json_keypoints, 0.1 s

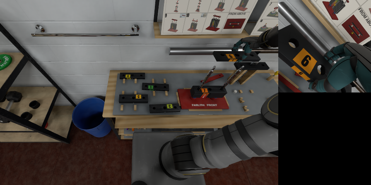R 470 -297 392, 0 0 -100, 100 0 0, 48, tips 13 9 105, 18 69 105, 4 71 105. Base. Head 0 57. Camera 11 156 788, 54 0 -84, 0 -100 0
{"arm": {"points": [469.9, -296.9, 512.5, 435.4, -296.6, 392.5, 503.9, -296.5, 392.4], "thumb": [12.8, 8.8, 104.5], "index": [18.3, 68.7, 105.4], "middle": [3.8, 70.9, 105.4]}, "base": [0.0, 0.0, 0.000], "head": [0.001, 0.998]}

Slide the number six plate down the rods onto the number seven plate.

{"arm": {"points": [466.6, -291.1, 522.4, 439.8, -290.8, 402.4, 493.3, -290.7, 402.4], "thumb": [16.6, 51.2, 90.3], "index": [17.3, 40.7, 98.2], "middle": [3.5, 54.1, 101.8]}}
